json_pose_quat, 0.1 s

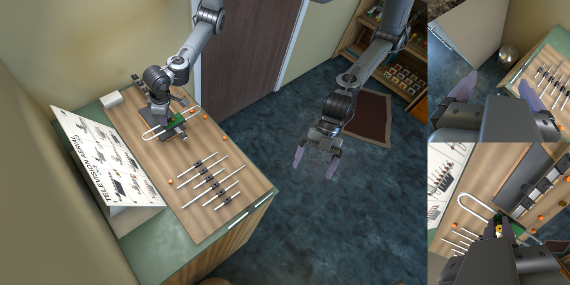R 418 -245 141, 0 0 -100, -91 -41 0, 17. L 372 298 207, 63 11 -76, 17 -98 0, 94. Base. Camera 881 197 967, -48 -24 -84, -50 87 4
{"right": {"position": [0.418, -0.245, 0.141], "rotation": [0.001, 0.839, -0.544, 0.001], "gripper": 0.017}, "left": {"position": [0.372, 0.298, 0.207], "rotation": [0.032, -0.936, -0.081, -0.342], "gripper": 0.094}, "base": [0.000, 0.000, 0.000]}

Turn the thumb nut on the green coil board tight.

{"right": {"position": [0.418, -0.247, 0.141], "rotation": [0.001, 0.829, -0.559, 0.001], "gripper": 0.032}, "left": {"position": [0.372, 0.297, 0.207]}}
